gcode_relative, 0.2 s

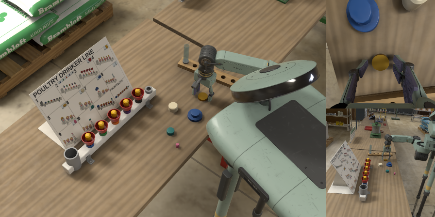R 579 -145 26, 0 0 -100, 96 26 0, 65. Base. Camera -322 718 1528, 50 -35 -79, -58 -82 0

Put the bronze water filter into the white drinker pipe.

G91 G1 X-0.7 Y0.6 Z-0.2 A0.0 B0.0 C0.0 S37.8
